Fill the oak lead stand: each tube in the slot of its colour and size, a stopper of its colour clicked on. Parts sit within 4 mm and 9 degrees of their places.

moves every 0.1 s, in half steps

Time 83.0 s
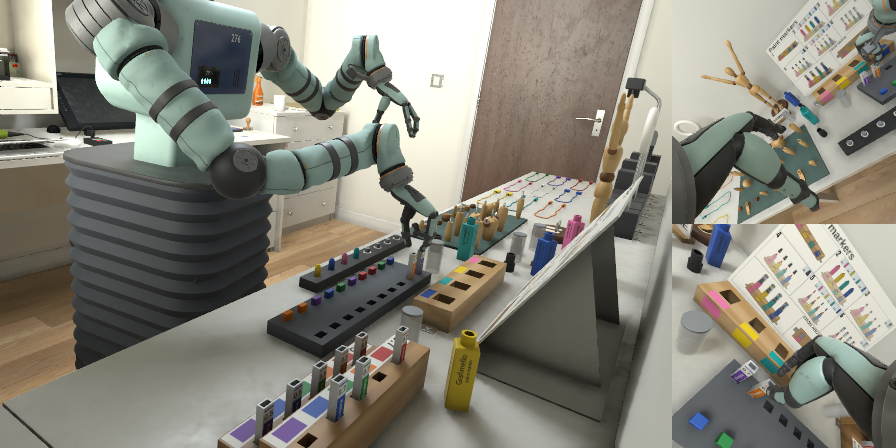C517 R549571475500600500583500444008t513525604i513554605m505536562e467538447 L541528558500600500409500541080t513510603i518411604m503410605e495520628

hold
R496496498
R495498497
hold
hold
hold
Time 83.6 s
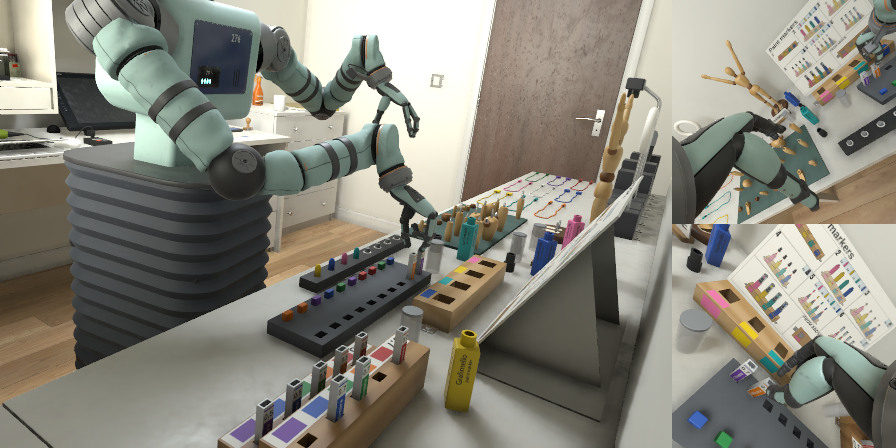C517 R548571475500600500583500444008t513525604i513554605m505536562e467538446 L541528558500600500409500541080t513510603i518411604m503410605e495520628

R497504500
R498512497t500502500i500497500
R498518497t500505500i501495500
R497520500499498498500i501494500
R497514500t500504500i501494500
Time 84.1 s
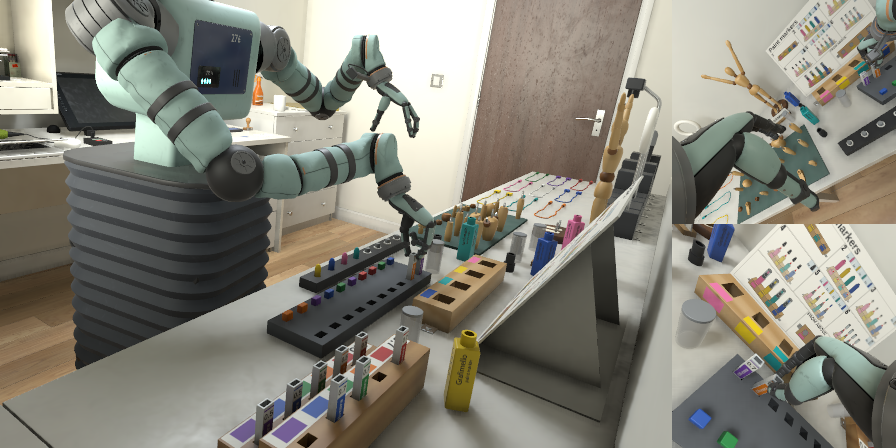C517 R548576475500600499583499444002t513528604i514550606m505536562e466539446 L541528558500600500409500541080t513510603i518411604m503410605e495520628

R497506500t499504500i500494500
Rt500502499i500497499
Rt501506498i501494497m500500499
Rt502510496i502490495m501500497
Rt501511496
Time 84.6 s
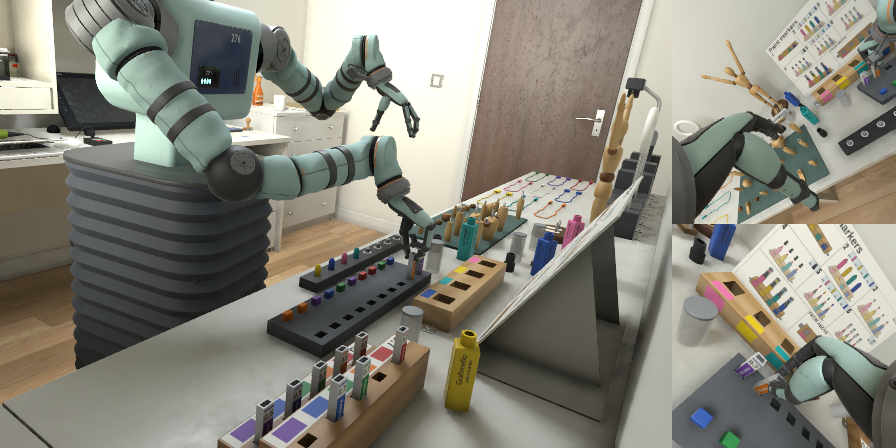C517 R548577475500600499583500444000t513529604i514547605m505537561e466539446 L541528558500600500409500541080t513510603i518411604m503410605e495520628

Rm500500497
Rt501510497m500500497
Ri501490496
R499488498m500500497
R499478498
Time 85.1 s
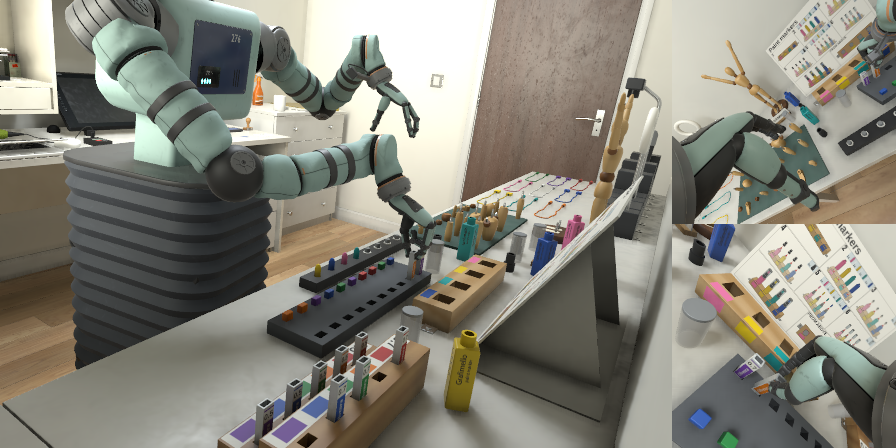C517 R549576475500600500583499444000t513530604i513547605m505537556e466539446 L541528558500600500409500541080t513510603i518411604m503410605e495520628

R497464500
R495454494m500500498e506492495
R487454462500502500500e496496472
R480460426e483500447
R474466403m500501498e474498429
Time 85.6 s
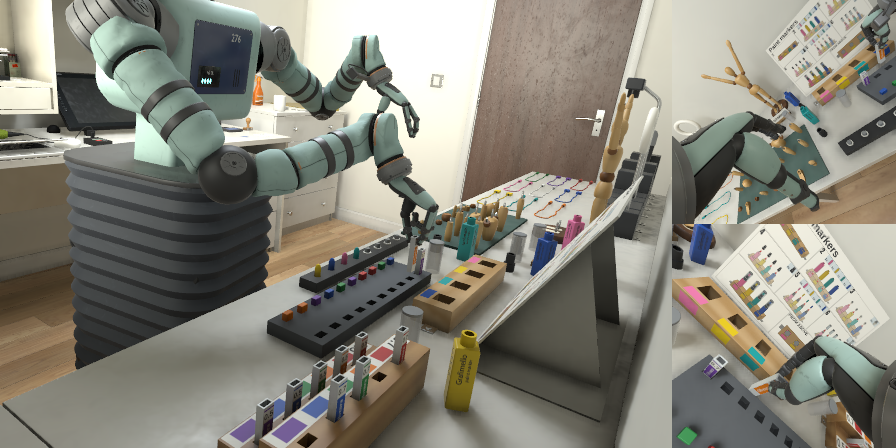C517 R546565464500600500583499444000t513530604i513547605m505537554e465539440 L541528559500600500409500541080t513510603i518411604m503410605e495520628

R474470396e470496427
R472472394498502501500e467494432
R472472394e464492435
R472472394e462488436
R472474394e462486439
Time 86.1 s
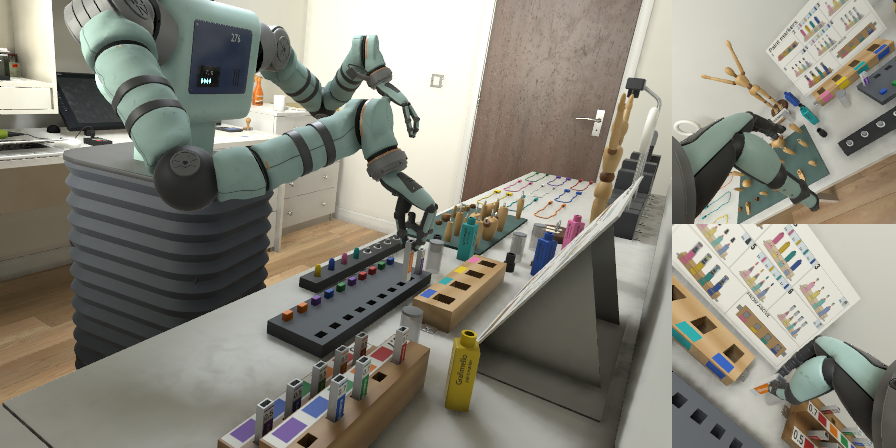C517 R539558435500600499582499443000t513530604i513547605m505538553e455537421 L541528558500600500409500541080t513510603i518411604m503410605e495521628

R474474396499502498500e461482441
R472474394e461478444
R472472394498502501500e462474449
R472474394e463474453
R472474397500502500500e462474456
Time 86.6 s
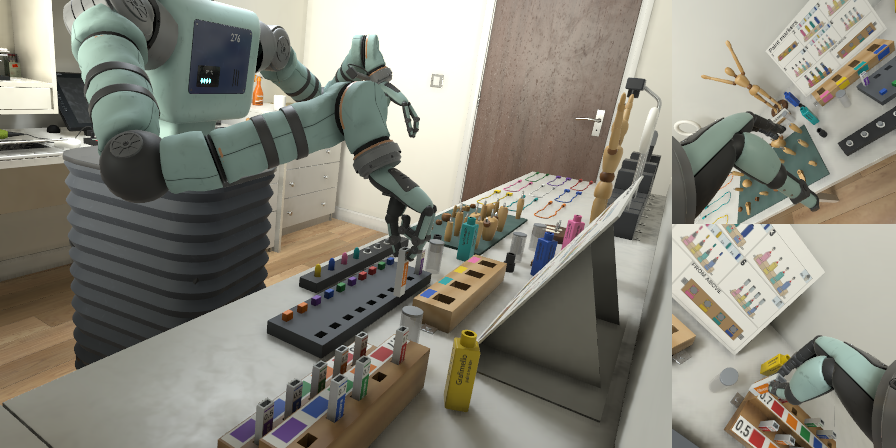C517 R531552406500600499582499442000t513530604i513547605m505538553e443531406 L541528558500600500409500541080t513510603i518411604m503410605e495521628

R474474396
R472476394497502500500
R472484397
R475512407
R480542424500502500500
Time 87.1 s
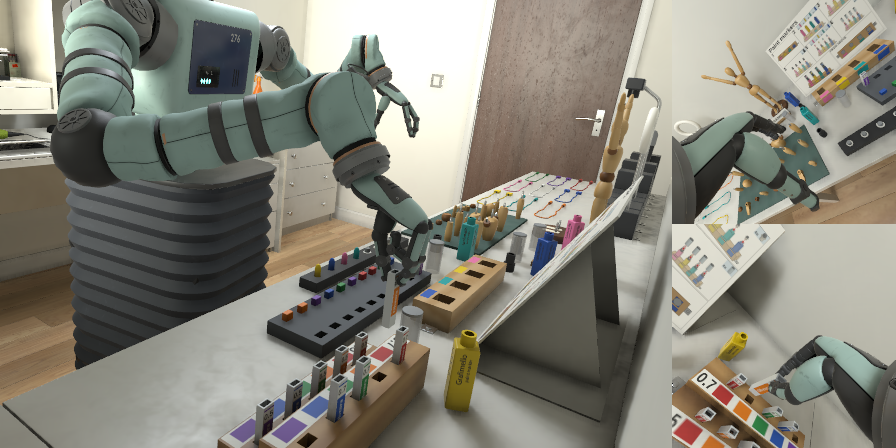C517 R525551379500600498581499441000t513530604i513547605m505538553e434525397 L541528558500600500409500541080t513510603i518411604m503410605e495521628

R488556456
R493556485
R497538500
R500518503
R500504503
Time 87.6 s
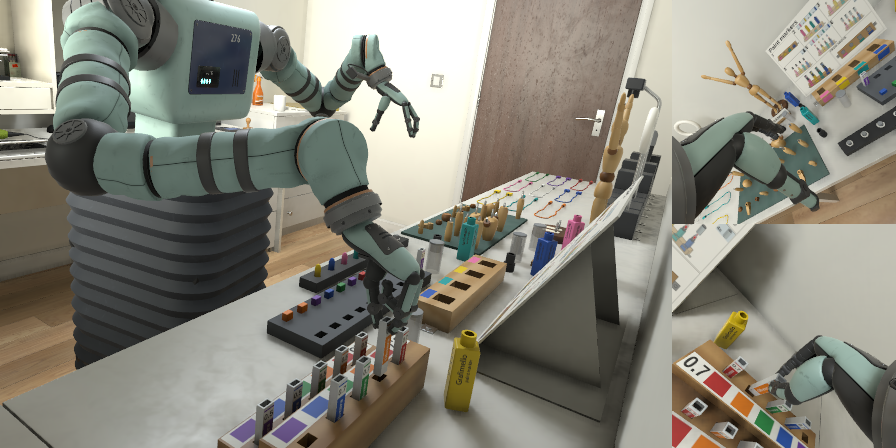C517 R524562375500600498581499441000t513530604i513547605m505538553e431528399 L541528558500600500409500541080t513510603i518411604m503410605e495521628

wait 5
R500496503
hold
hold
hold
R496498501
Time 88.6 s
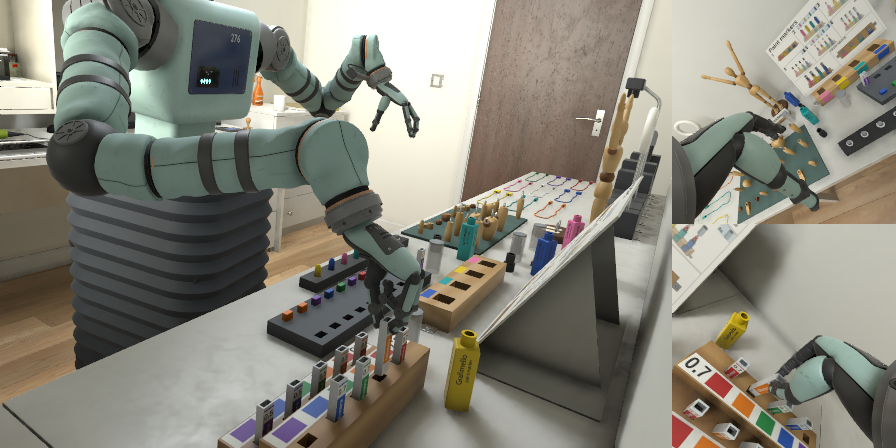C517 R524562376500600498581499441000t513530604i513547605m505538553e432528399 L541528558500600500409500541080t513510603i518411604m503410605e495521628

R496502501
R497504500
R498506501
R498506501
R497506500
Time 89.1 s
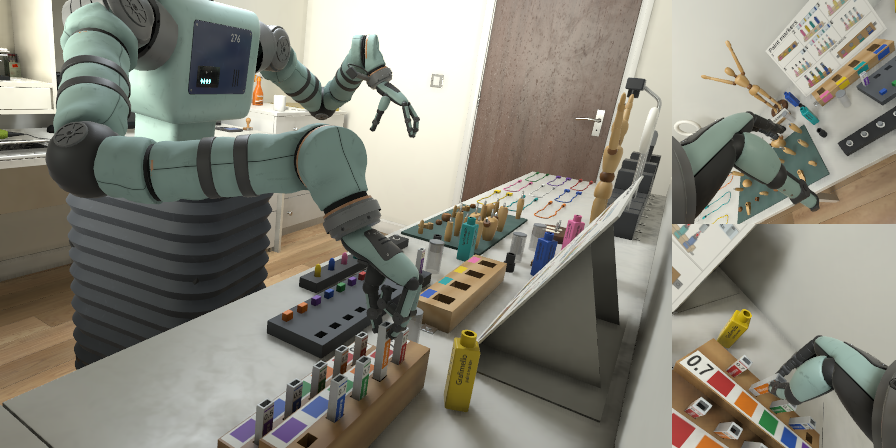C517 R524564376500600498581499441000t513530604i513547605m505538553e431529399 L541528558500600500409500541080t513510603i518411604m503410605e495521628

hold
hold
hold
R498506501
R500514500501500502500
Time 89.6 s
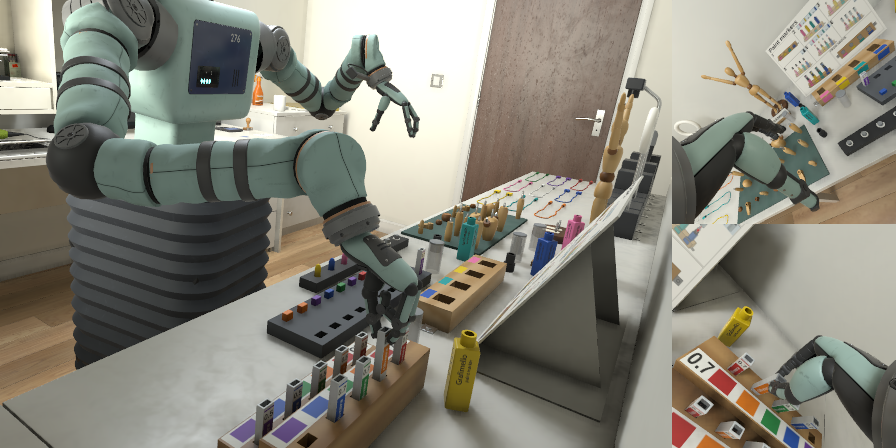C517 R524566376500600498581499441000t513530604i513547605m505538553e431529399 L541528558500600500409500541080t513510603i518411604m503410605e495521628

R500518500502500503500
R500516500t501508498i501493498
R500512500t500503499i500498499
R498504501t500499500i500501500
Rt500498500
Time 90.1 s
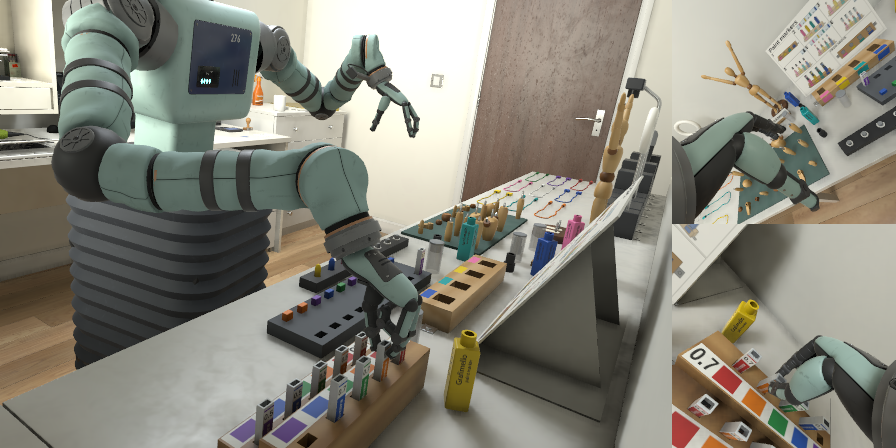C517 R524570376498600499581501441002t513529604i513549605m505538553e432530400 L541528558500600500409500541080t513510603i518411604m503410605e495521628

R497494500t500498500i500501500
R497486500t500498500i500502500
R499474506t500497500i499503500
R506466531i499503500m500500501
R513464558i499503500m500500502
